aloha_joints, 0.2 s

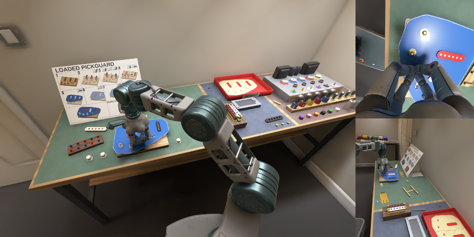R joints 30 -85 39 63 1 78 77, 475 312 45, 0 0 -100, 93 -37 0, 0, tips 0 -9 155, 11 0 156, 0 10 156, -10 0 156. Torso joints 437. Base. Head -3 44. Camera 21 158 613, 72 -3 -69, -5 -100 0
[0.517, -1.487, 0.674, 1.107, 0.011, 1.362, 1.336, 0.00, 0.000, -0.009, 0.155, 0.011, 0.000, 0.156, 0.000, 0.010, 0.156, -0.010, 0.000, 0.156, 0.437, 0.000, 0.000, 0.000, -0.046, 0.767]

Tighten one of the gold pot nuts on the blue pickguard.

[0.545, -1.514, 0.708, 1.079, 0.007, 1.357, 1.822, 0.00, 0.000, -0.005, 0.153, 0.003, 0.000, 0.151, 0.000, 0.002, 0.151, -0.001, 0.000, 0.151, 0.438, 0.000, 0.000, 0.000, -0.045, 0.768]
